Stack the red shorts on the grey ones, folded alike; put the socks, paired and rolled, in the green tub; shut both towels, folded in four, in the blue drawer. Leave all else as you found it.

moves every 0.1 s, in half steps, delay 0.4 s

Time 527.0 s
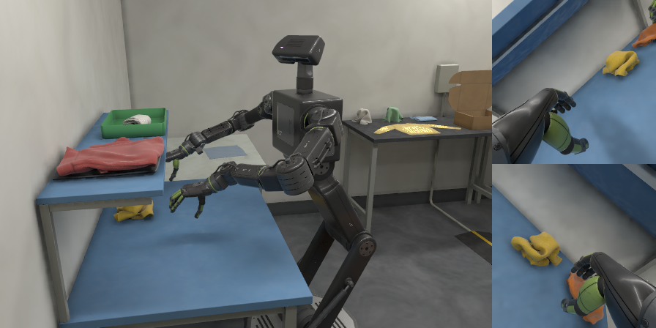C519 R405662695465592483417462460055t515512625i521582625m504583625r487582622l473581611e494619765 L444658592466594502594534494067t515494624i521412625m504412625r488411622l473411609e532604531

R434514458500512500500t500505500m500495500l500497500e455520418
R434518458501512498500t500505500i500498500r500497500l500497500
R435520460502510494500t501512498i500494499m500497499
R440518464504510491500t500501500i500499500m500499500r500499500
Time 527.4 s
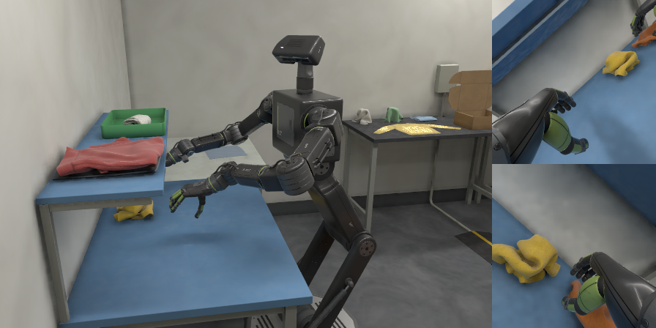C519 R391666684462591486414459468045t515516625i521576625m504577625r487576622l473579609e485630750 L444658592466594502594534494067t515494624i521412625m504412625r488411622l473411609e532604531

R462508478t500499500
hold
hold
hold
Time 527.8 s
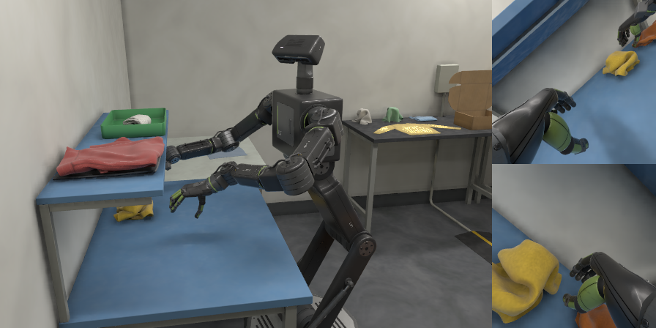C519 R374671674464593490410463476033t515523624i521571625m504571625r487572622l472574609e475632732 L444658591466594502594534494067t515494624i521412625m504412625r488411622l473411609e532604531

hold
hold
hold
R502496501
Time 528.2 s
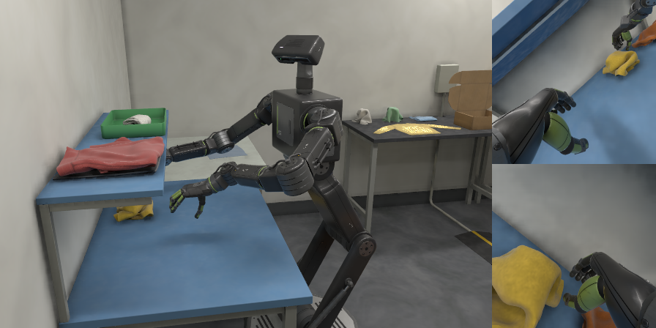C519 R369672671466594492409466478033t515523624i521570625m504571625r487571622l472574609e471631725 L444658591466594502594534494067t515494624i521412625m504412625r488411622l473411609e532604531

R502496501
hold
hold
R494504495503500490500t500502500
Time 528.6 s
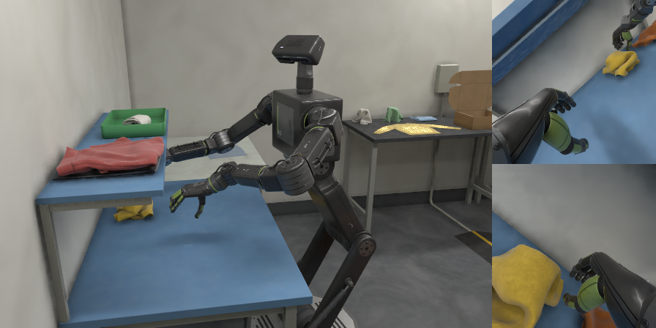C519 R369673671466594492409465478033t515522624i521570625m504571625r487571622l472574609e471631725 L444658591466594502594534494067t515494624i521412625m504412625r488411622l473411609e532604531

R487512488504500478500r500499500l500499500
R486516485506500475500t500501500i500499500m500499500
R488520486506500475500
R491522489506502475500
R494524491506502477500
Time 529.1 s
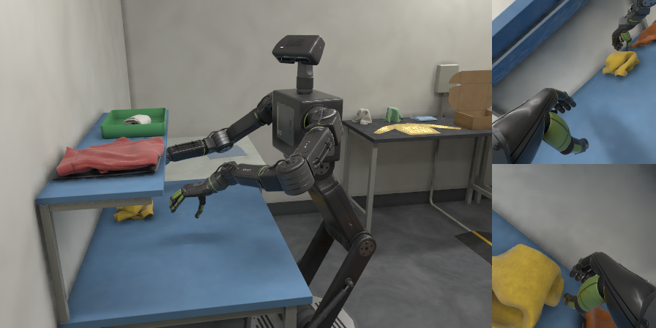C519 R368673670471596493407471477033t515523624i521570625m504571625r487571622l472574609e470630723 L444658592466594502594535494067t515494624i521412625m504412625r488411622l473411609e532604531

R499514494505500486500
hold
hold
hold
